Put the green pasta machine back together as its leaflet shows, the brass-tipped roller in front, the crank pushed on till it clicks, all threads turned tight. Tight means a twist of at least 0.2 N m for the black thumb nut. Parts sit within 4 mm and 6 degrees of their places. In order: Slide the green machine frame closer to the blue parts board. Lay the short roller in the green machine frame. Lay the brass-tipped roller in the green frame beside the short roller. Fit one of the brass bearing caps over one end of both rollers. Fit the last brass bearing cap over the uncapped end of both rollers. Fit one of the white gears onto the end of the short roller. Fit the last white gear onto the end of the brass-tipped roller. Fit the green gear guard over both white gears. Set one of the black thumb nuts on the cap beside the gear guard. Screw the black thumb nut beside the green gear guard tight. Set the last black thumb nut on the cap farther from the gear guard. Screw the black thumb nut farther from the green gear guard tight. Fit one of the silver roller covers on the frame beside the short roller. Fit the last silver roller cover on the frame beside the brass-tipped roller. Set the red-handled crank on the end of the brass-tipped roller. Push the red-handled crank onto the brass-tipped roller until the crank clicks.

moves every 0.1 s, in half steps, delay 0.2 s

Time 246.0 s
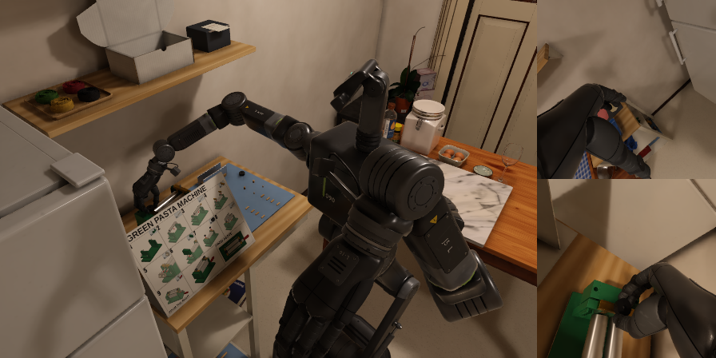C537 R385736520499600501427500432018t517529625i521564626m505561625r490541562l478541556e468662570 L513616325500600500577500564096t515512623i521394624m504394625r487393622l472396602e575631350

Rt504497500i501504500m496503500
Rt503496500m496504500
Rt498496499i504501499m500505500
Rt492497500i508497500m506506500
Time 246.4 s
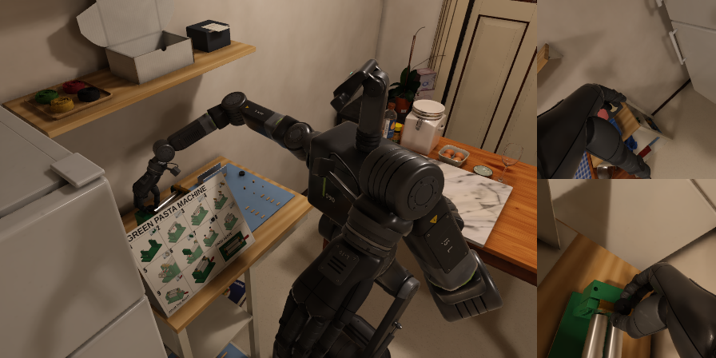C537 R385736520499600501427500432022t522527625i520567626m500561625r490541562l478541556e468662570 L513616325500600500577500564096t515512623i521394624m504394625r487393622l472396602e575631350

Rt487499500i511494500m511506500
Rt488501500i509493500m511504500
Rt493505500i503493500m507500500
Rt500510499i497493499m502495499
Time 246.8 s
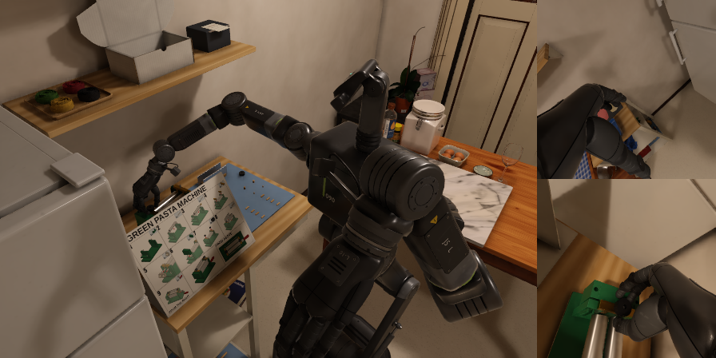C537 R385736520499600501427500432027t512524625i530564626m508568625r490541562l478541556e468662570 L513616325500600500577500564096t515512623i521394624m504394625r487393622l472396602e575631350

Rt504514498i494492499m499491499
Rt507512498m498491499
Ri496495499
Ri496496498m498493498
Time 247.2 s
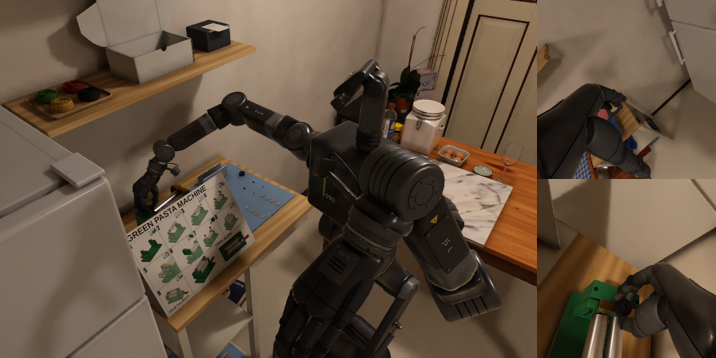C537 R386736520499600501427500432017t508529624i529558626m512565625r490541562l478541556e468662570 L513616325500600500577500564096t515512623i521394624m504394625r487393622l472396602e575631350

Rt507512497i496496498m497493497
Rt508512497i495497498m496493498
Rt509512497i494497498m495493498
Ri494496498m495492498
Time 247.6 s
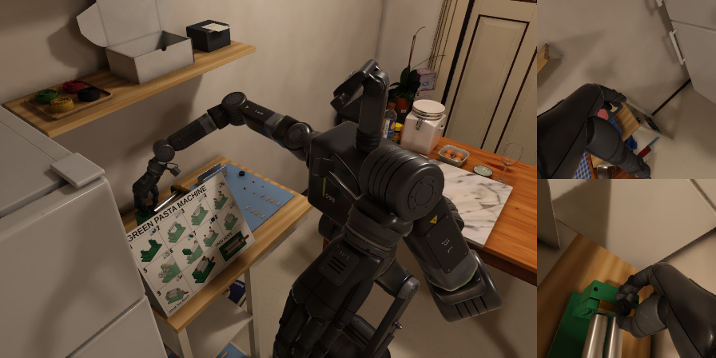C537 R385736520499600501427500432018t511529625i527560626m510563625r490541562l478541556e468662570 L513616325500600500577500564096t515512623i521394624m504394625r487393622l472396602e575631350

Rt507513497i495495498m496492498
Rt505513496i496494498m497492498
Rt504501499i497500499m497499500
Rt504498499i499503499m497502500
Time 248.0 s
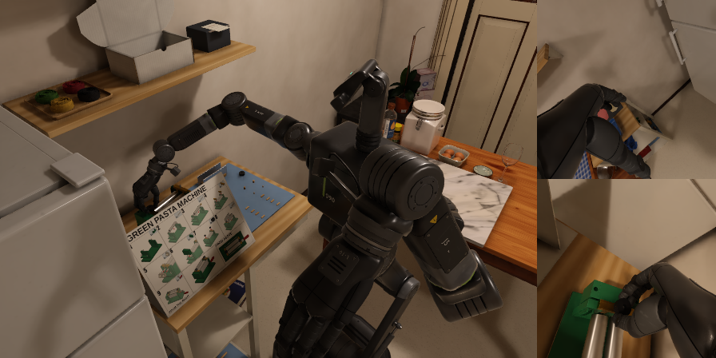C537 R385736520499600501427500432018t518529625i521564626m504560625r490541562l478541556e468662570 L513616325500600500577500564096t515512623i521394624m504394625r487393622l472396602e575631350

Rt503496500i501504500m496504500
Rt501497500i503502500m499505500
Rt494497500i507499500m504506500
Rt489498500i510495500m509506500
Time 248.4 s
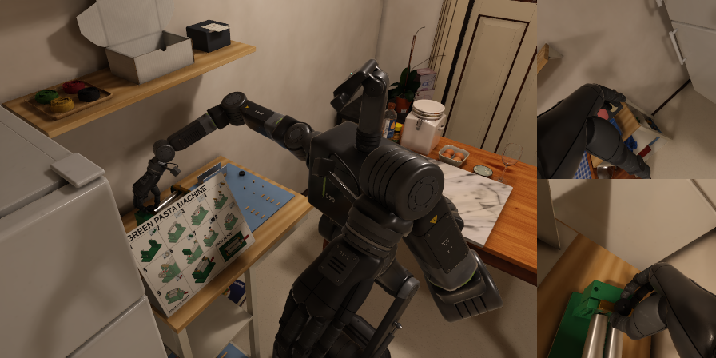C537 R386736520499600501427500432024t522526624i520568626m500562625r490541562l478541556e468662570 L513616325500600500577500564096t515512623i521394624m504394625r487393622l472396602e575631350

Rt487500500i510493500m511505500
Rt491503500i506493500m508501500
Rt497508499i500493499m504497499
Rt502513499i495492499m500492499
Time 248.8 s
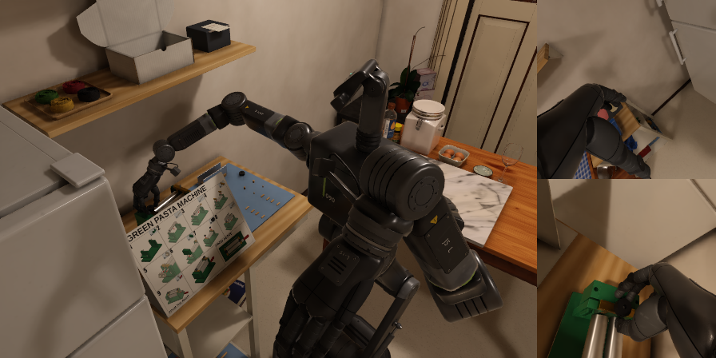C537 R385736520499600501427500432026t510524625i531562626m510569625r490541562l478541556e468662570 L513616325500600500577500564096t515512623i521394624m504394625r487393622l472396602e575631350

Rt504514498i494492499m498491499
Rt506511498i496495499m498493499
Rt507511498i496496498m498493498
Rt508511497i496496498m497493497
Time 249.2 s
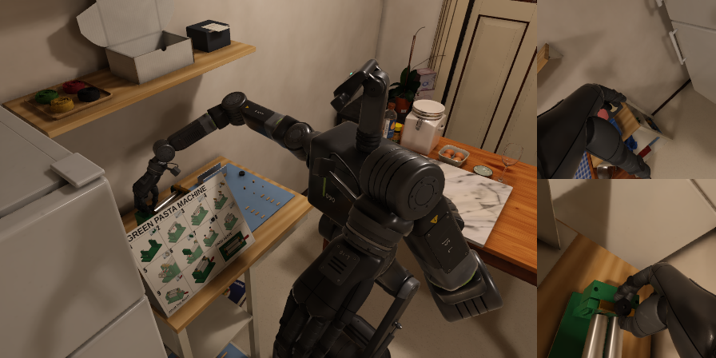C537 R386736520499600501427500432016t508529625i529558627m512564625r490541562l478541556e468662570 L513616325500600500577500564096t515512623i521394624m504394625r487393622l472396602e575631350

Rt508511497i495497498m496493498
Rt508512497i495497498m495493498
Rt508512497i494496498m496492498
Rt507513497i494495498m496492498
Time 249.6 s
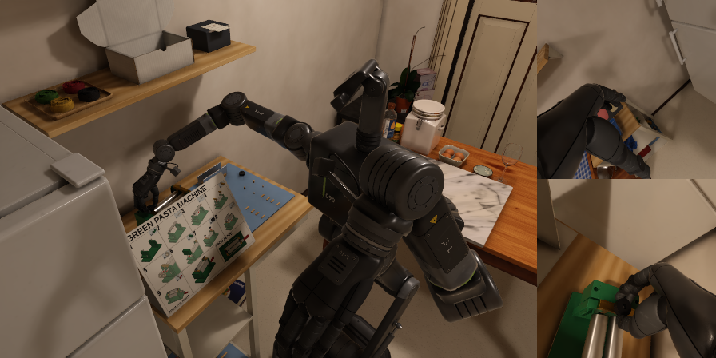C537 R385736520499600501427500432018t512529625i526561626m509563625r490541562l478541556e468662570 L513616325500600500577500564096t515512623i521394624m504394625r487393622l472396602e575631350

Rt506513496i495495498m497492498
hold
Rt503500499i499501499m497501500
Rt503496500i501504500m496504500
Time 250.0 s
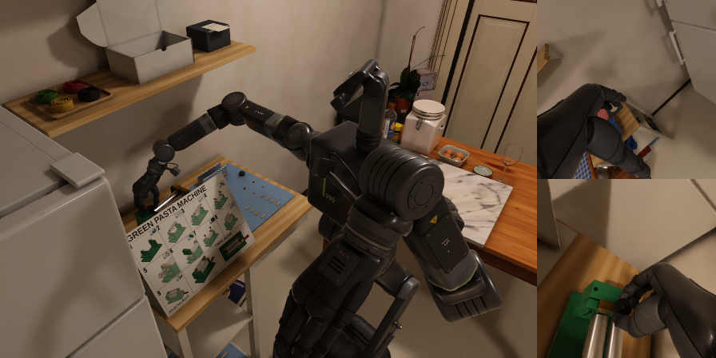C537 R385736520499600501427500432018t519529625i520564626m503559625r490541562l478541556e468662570 L513616325500600500577500564096t515512623i521394624m504394625r487393622l472396602e575631350

Rm497505500
Rt498496500i505501500m502506500
Rt491497500i509497500m508506500
Rt487499500i511493500m511505500
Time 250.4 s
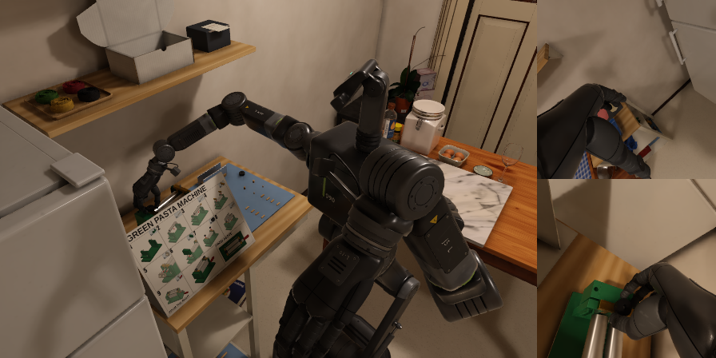C537 R386736520499600501427500432025t522526625i520568626m499563625r490541562l478541556e468662570 L513616325500600500577500564096t515512623i521394624m504394625r487393622l472396602e575631350

Rt489502500i508492500m510503500
Rt494506500i502493500m505499500
Rt500511499i497493499m501494499
Rt504514498i494492498m498491499
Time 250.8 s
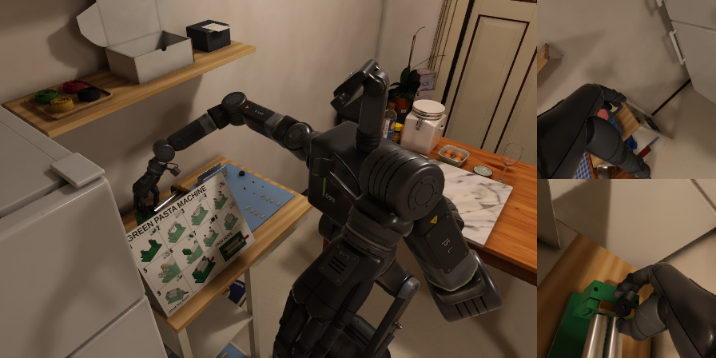C537 R385736520499600501427500432024t508525625i532561626m512569625r490541562l478541556e468662570 L513616325500600500577500564096t515512623i521394624m504394625r487393622l472396602e575631350

Rt507512498i495495499m498492499
R502498499
Rt507511497i496496498
Rt508511497i495496498m497493498
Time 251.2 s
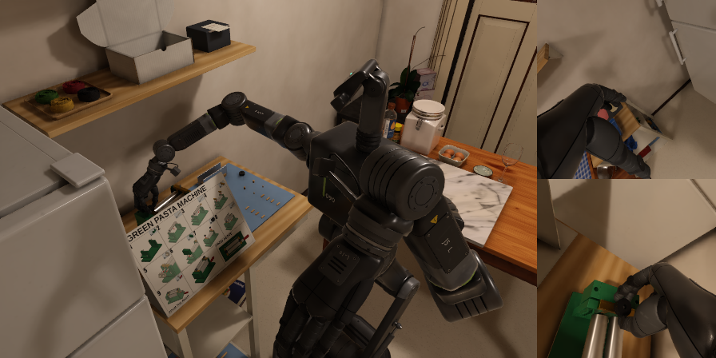C537 R386736520499600501427500432017t509529625i529558626m511564625r490541562l478541556e468662570 L513616325500600500577500564096t515512623i521394624m504394625r487393622l472396602e575631350

Rt508512497i495496498m496493498
Rt508512497i494496498m495492498
Rt508513497i494496498m495492498
Ri495495498m496492498
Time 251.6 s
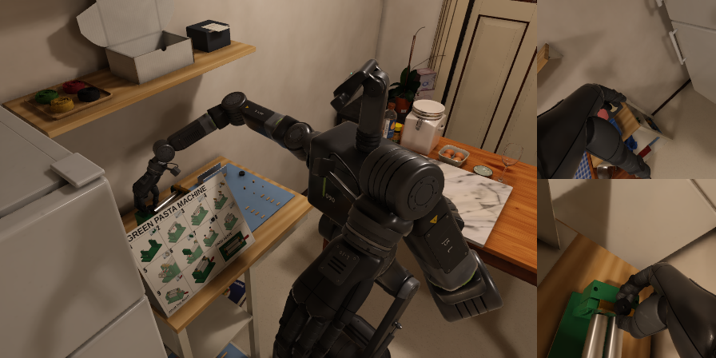C537 R385736520499600501427500432018t513529625i525562627m508563625r490541562l478541556e468662570 L513616325500600500577500564096t515512623i521394624m504394625r487393622l472396602e575631350

Rt505513496i496494498
Rt503501499i498500499m498500500
Rt503498499i500503499m496503500
Rt503496500i501504500m496504500
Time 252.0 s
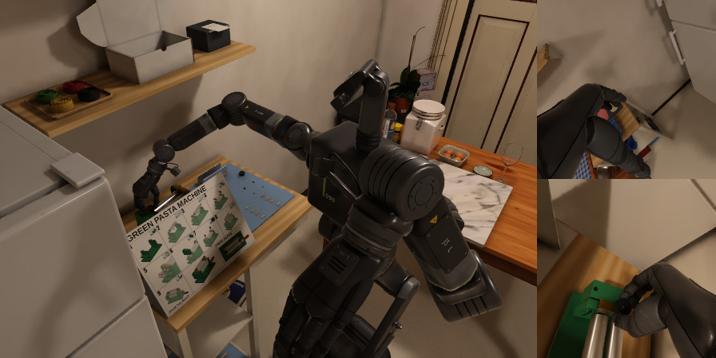C537 R385736520499600501427500432017t519529625i519565626m503559625r490541562l478541556e468662570 L513616325500600500577500564096t515512623i521394624m504394625r487393622l472396602e575631350

Rt500496500i504502500m499505500
Rt494497500i508498500m505506500
Rt488499500i510494500m510506500
Rt487500500i509492500m512505500
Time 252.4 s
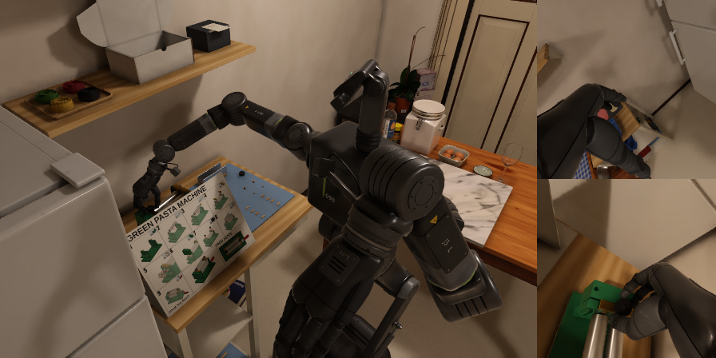C537 R386736520499600501427500432026t521525624i522568626m500564625r490541562l478541556e468662570 L513616325500600500577500564096t515512623i521394624m504394625r487393622l472396602e575631350

Rt492503500i504493500m508501500
Rt498509499i499493499m503495499
Rt503514498i495492498m499491498
Rt504514498i495493499m498491499
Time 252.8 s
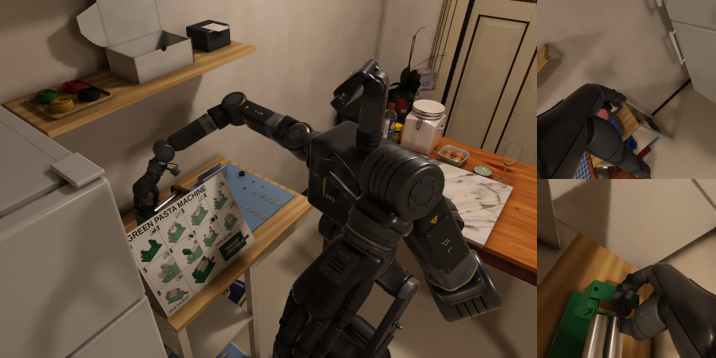C537 R385736520499600501427500432023t508526624i532559626m512569625r490541562l478541556e468662570 L513616325500600500577500564096t515512623i521394624m504394625r487393622l472396602e575631350

Rt507511498i496495499m498493499
Ri496496498
Rt508511498i495497498m497493498
Rt508511497i495497498m496493498
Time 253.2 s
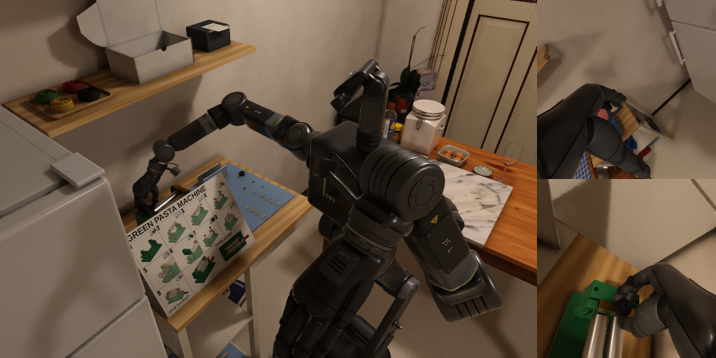C537 R386736520499600501427500432017t509529625i529558626m512564625r490541562l478541556e468662570 L513616325500600500577500564096t515512623i521394624m504394625r487393622l472396602e575631350

Rt508512497i494496498m495493498
Rt508512497i494496498m495492498
Rt507513497i494495498m496492498
Rt506513496m497492498
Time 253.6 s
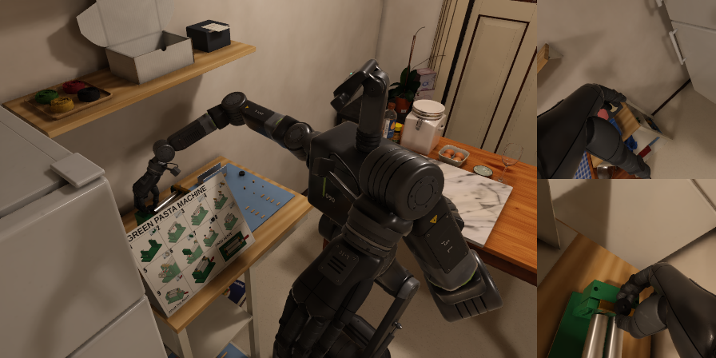C537 R385736520499600501427500432018t514529625i524562626m507562625r490541562l478541556e468662570 L513616325500600500577500564096t515512623i521394624m504394625r487393622l472396602e575631350

Ri497494498
Rt503499499i499502499m497502500
Rt503496500i501504500m496505501
Rt501496500i503503500m498505500
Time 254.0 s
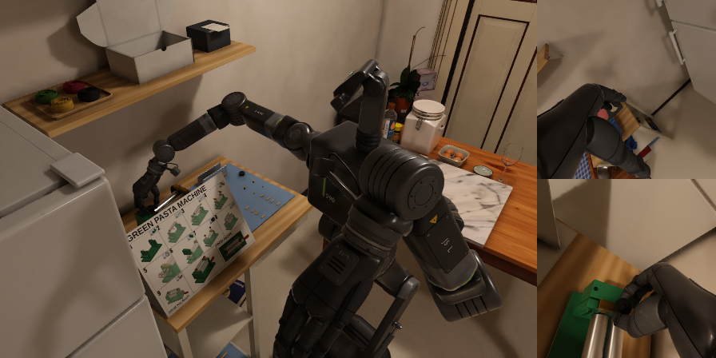C537 R385736520499600501427500432017t520529625i519565626m502558625r490541562l478541556e468662570 L513616325500600500577500564096t515512623i521394624m504394625r487393622l472396602e575631350

Rt496496500i506500500m503506500
Rt490498500i509496500m509506500
Rt487499500i510493500m512505500
Rt490502500i507493500
